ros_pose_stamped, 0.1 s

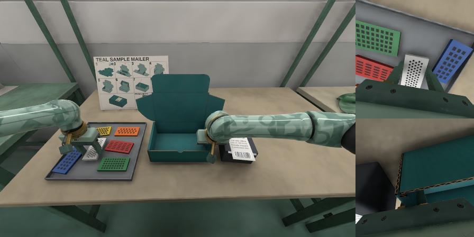R 554 -127 823, 41 0 -91, 0 100 0, 9. L 508 354 826, 0 0 -100, -1 100 0, 54. Base. Head 0 41. Camera 194 1 1282, 76 0 -65, 0 -100 0
right_pose: {position: {x: 0.5544, y: -0.1269, z: 0.8233}, orientation: {x: 0.003, y: 0.977, z: 0.002, w: 0.211}}
right_gripper: {position: 0.0090}
left_pose: {position: {x: 0.5075, y: 0.3542, z: 0.8259}, orientation: {x: -0.005, y: 1.000, z: 0.002, w: 0.001}}
left_gripper: {position: 0.0544}
base: {forward: 0.0000, left: 0.0000, turn_left: 0.000}
head: {pan: 0.001, tilt: 0.714}

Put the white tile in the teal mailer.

right_pose: {position: {x: 0.5542, y: -0.1273, z: 0.8191}, orientation: {x: 0.005, y: 0.975, z: 0.002, w: 0.220}}
right_gripper: {position: 0.0000}
left_pose: {position: {x: 0.5070, y: 0.3413, z: 0.8574}, orientation: {x: 0.043, y: 0.999, z: 0.002, w: 0.001}}
left_gripper: {position: 0.0440}
head: {pan: -0.002, tilt: 0.715}
